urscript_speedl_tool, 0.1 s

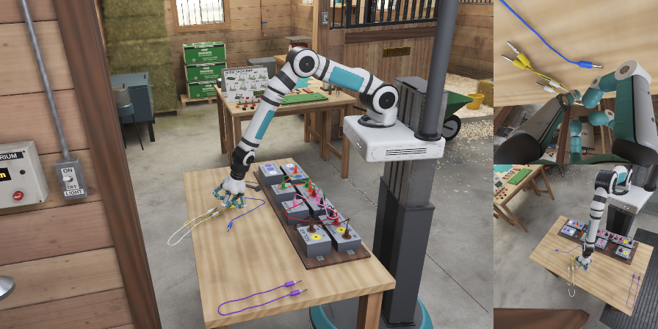R -120 804 1335, -31 95 10, -80 -21 -56, 20, tips 0 0 146, 26 -9 108, 16 22 108, -16 21 109, -26 -8 109. Base. Camera 891, -2 42 91, 100 5 0

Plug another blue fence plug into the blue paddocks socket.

speedl(in_tool([-0.003, -0.011, 0.014, -0.45, 0.18, -0.40]), a=5)
rq_move(223)
set_thumb([0.000, 0.000, 0.000])
set_index([0.000, 0.000, 0.000])
set_middle([0.000, 0.000, 0.000])
set_ring([0.000, 0.000, 0.000])
set_little([0.000, 0.000, 0.000])
set_base([0.000, 0.000, 0.00])
